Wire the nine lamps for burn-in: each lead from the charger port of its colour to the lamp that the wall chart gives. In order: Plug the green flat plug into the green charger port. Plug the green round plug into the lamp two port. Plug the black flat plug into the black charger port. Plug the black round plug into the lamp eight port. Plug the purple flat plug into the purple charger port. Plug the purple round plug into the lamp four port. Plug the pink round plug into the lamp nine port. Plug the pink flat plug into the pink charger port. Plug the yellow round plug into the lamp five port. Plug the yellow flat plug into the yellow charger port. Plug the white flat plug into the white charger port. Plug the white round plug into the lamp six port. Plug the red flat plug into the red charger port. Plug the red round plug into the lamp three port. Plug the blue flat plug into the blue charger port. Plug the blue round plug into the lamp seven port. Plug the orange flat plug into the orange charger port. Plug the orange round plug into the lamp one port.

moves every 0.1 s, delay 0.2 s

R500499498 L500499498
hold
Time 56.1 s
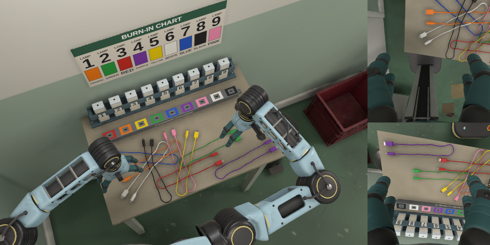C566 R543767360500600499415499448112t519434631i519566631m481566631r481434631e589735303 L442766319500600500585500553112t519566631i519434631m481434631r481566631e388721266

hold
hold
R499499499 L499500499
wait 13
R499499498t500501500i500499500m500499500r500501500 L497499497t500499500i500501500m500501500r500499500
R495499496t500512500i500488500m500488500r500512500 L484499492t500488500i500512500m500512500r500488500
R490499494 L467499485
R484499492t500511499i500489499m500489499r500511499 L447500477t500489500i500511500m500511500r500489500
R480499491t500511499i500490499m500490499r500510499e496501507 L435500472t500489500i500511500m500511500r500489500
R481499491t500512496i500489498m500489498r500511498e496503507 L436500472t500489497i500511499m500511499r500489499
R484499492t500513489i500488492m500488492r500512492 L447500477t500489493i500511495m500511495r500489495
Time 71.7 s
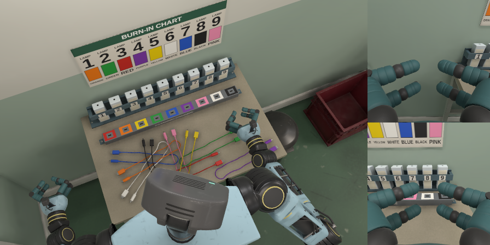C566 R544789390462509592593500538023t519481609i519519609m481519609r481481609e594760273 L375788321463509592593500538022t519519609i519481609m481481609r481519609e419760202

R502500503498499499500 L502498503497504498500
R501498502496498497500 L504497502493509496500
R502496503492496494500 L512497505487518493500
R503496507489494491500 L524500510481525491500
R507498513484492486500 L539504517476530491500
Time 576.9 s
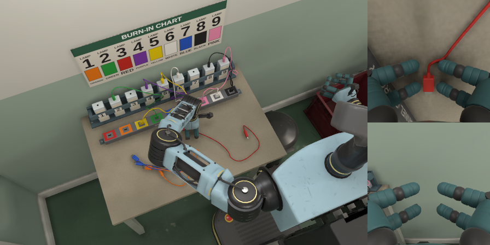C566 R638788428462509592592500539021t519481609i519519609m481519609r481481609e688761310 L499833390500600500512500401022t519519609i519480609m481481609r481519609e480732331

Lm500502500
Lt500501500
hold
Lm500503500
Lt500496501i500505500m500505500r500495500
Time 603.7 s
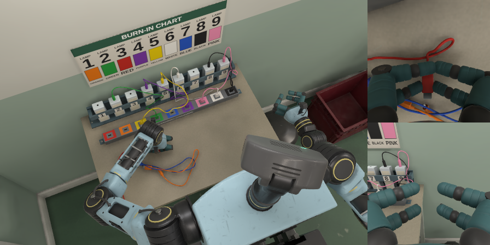C566 R589788408462509592592500538021t519481609i519519609m481519609r481481609e638762290 L467829367502600508599497514000t519513606i519502605m481485610r481512610e435758294

hold
Li500498501
Lt500497498i500504497m500510494r500490493
Lt500493495i500509492m500515489r500485488
L500500499t500492494i500511490m500518486r500483486
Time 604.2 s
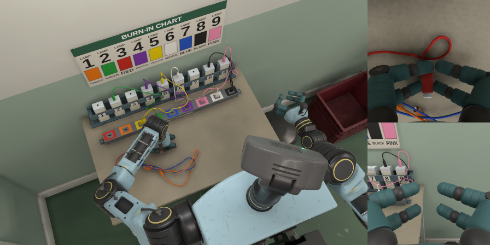C566 R589788408462509592592500538021t519481609i519519609m481519609r481481609e639762290 L469831367500600500598500521001t519515608i519499608m481484611r481513611e439760299

Lt500496497i500503495m500514490r500488490
Lt500503501i500489502m500505496r500498496
Lt500509503i500478504m500497499r500506499
Li500479504m500496499r500507499
Lm500495499r500506499
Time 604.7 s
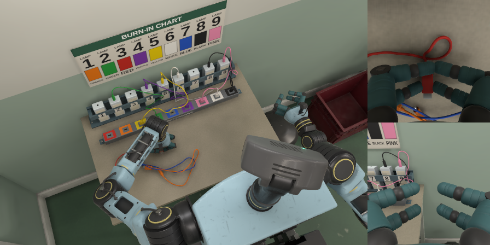C566 R590788408462509592592500538021t519481609i519519609m481519609r481481609e639762290 L469831367500600500598500521000t519513606i519499605m481485610r481513610e439760299

Lt500501501i500494501m500497500r500504500
Lm500499500r500501500
hold
L501497494t500499500
L502493488i500501500
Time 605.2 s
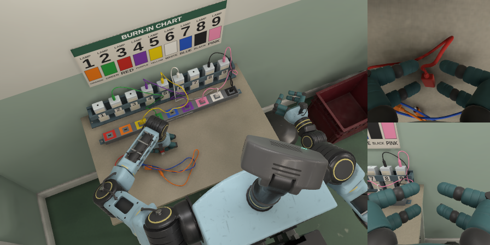C566 R590788408462509592592500538021t519481609i519519609m481519609r481481609e639762290 L469832367500600500598500521025t519521609i519480609m481480609r481520609e439760299

L503484482
L504474479t500499500
L504467481
L503465486
L501474492
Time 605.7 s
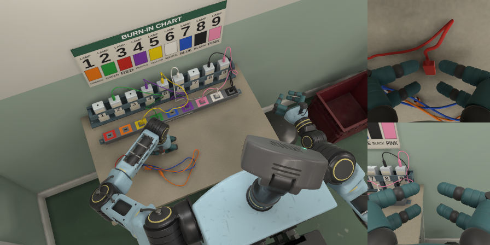C566 R589788408462509592592500538021t519481609i519519609m481519609r481481609e639761290 L470827363500600500598500521023t519520609i519480609m481480609r481519609e436759295

L500485496
hold
hold
hold
hold
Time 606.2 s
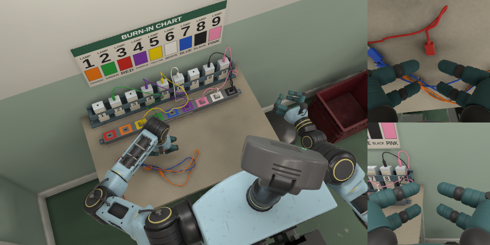C566 R589788408462509592592500538021t519481609i519519609m481519609r481481609e639762290 L470818360500600500598500521022t519519609i519481609m481480609r481519609e433757293

L500504502500501500500
L500509505500502500500e502500505
L499517508500503500500
L499522510500503500500
L499526509500503500500
L499527507
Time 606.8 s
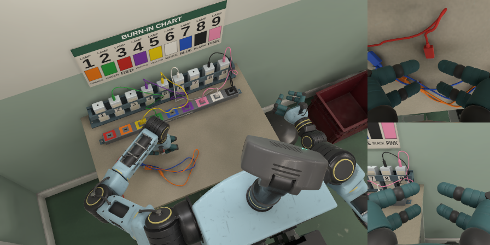C566 R589788408462509592592500538021t519481609i519519609m481519609r481481609e639762290 L470820361500600500598500520022t519519609i519481609m481480609r481519609e434757295

L499525504
L499520502501501500500
L500514500
L500509500
L500505502
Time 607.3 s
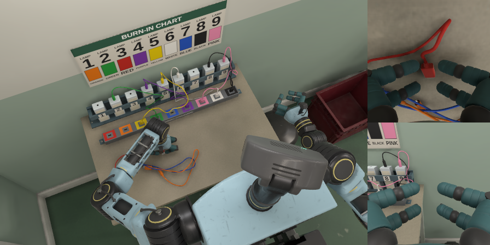C566 R590788408462509592592500538021t519481609i519519609m481519609r481481609e639762290 L470831364500600499599500517022t519519609i519481609m481480609r481519609e438760297

L499502504
L498500507
L498499510
L498499512
L498499512
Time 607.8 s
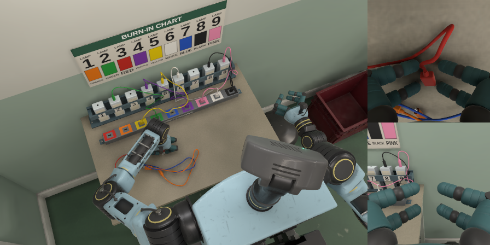C566 R589788408462509592592500538021t519481609i519519609m481519609r481481609e639762290 L469833366500600500599500516022t519519609i519481609m481480609r481519609e439761298

L498499509
L499500505
L500501500
L500502497
L500503496
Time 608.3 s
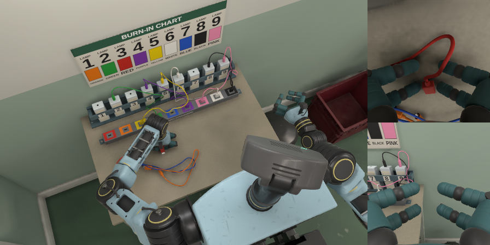C566 R590788408462509592592500538021t519481609i519519609m481519609r481481609e639762290 L469833370500600500599500516022t519519609i519481609m481480609r481519609e441761301

hold
L500502498
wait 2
L500502498
L500503498
Lm500501501
Lr500500501
hold
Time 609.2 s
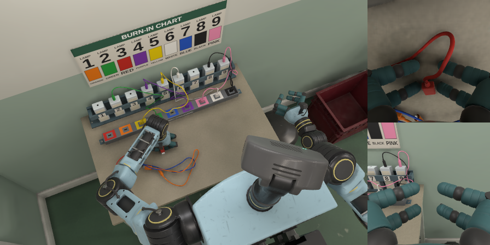C566 R590788408462509592592500538021t519481609i519519609m481519609r481481609e639762290 L469834370500600500599500516022t519519609i519481609m481481609r481519609e441761301

Lt500501501i500500501
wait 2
Lt500495500i500505500m500505500r500495500
hold
Li500505500m500505500
Lt500496501i500504501m500500501r500501501
Lt500496501i500504501
Lt500496501i500504501
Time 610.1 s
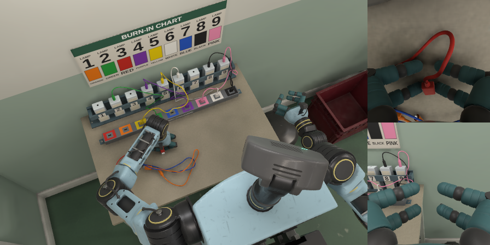C566 R590788408462509592592500538021t519481609i519519609m481519609r481481609e639762290 L469834370500600500599500516013t519514608i519485608m481485609r481516608e441761301

Lt500495500i500505500
Lt500495500i500505500
Lt500495500i500505500
Lt500500501i500501500
Lt500499499i500502498m500504498r500496498
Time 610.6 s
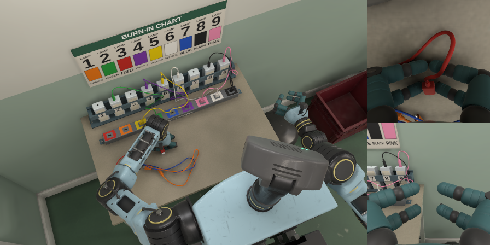C566 R590788408462509592592500538021t519481609i519519609m481519609r481481609e639762290 L469834370500600500599500516000t519507609i519492609m481485609r481516608e441761301

Lt500497497i500506495m500507496r500493496
Lt500496496i500508494m500510494r500490494
Lr500491495
L500499499m500508495
L500495499i500506495
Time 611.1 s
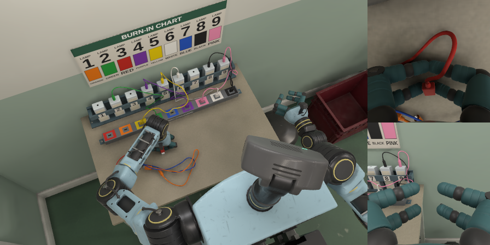C566 R590788408462509592592500538021t519481609i519519609m481519609r481481609e639762290 L469834369500600500599500516000t519505607i519494607m481487607r481515607e441761301

L500489499
L499486499
L500489499
L500494499
hold
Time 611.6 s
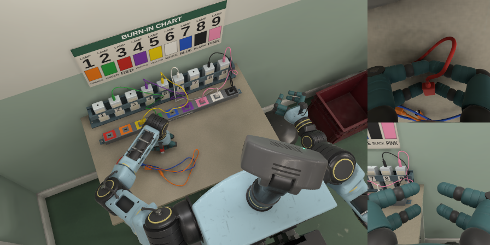C566 R589788408462509592592500538021t519481609i519519609m481519609r481481609e639762290 L469831369500600500599500516000t519505607i519494607m481487607r481515608e440760300

Lt500498499i500503498m500505498r500495498
Lt500502501i500498500m500501500r500499500
L500494499m500501500r500499500
L499486500i500499500
L495474502507502500500t500500499i500501499m500503498r500497498
L490462504515505499500t500493494i500510492m500512491r500488491
